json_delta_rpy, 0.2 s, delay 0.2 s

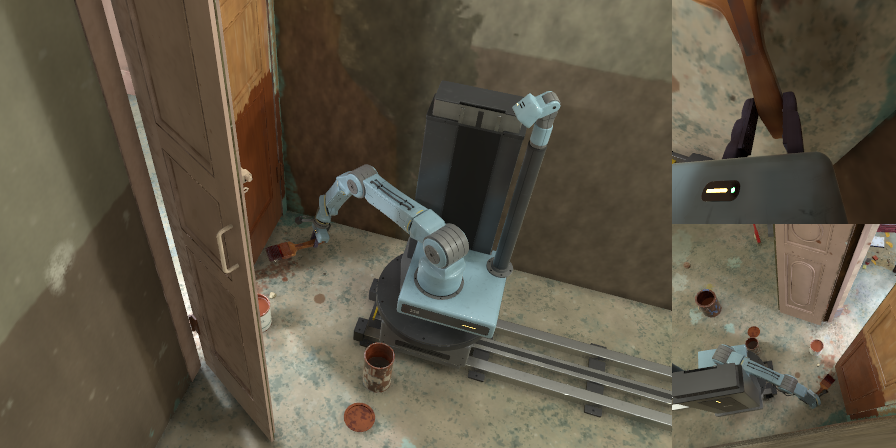R -216 -556 102, 20 -27 -94, -80 -60 0, 29. Base. Camera 1454 95 2147, -64 -21 -74, -33 95 1

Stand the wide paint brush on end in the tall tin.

{"arm": {"position": {"x": 30.5, "y": 16.7, "z": 20.4}, "rotation": {"roll": 3.8, "pitch": -3.3, "yaw": -0.5}, "grip": 0.00}}
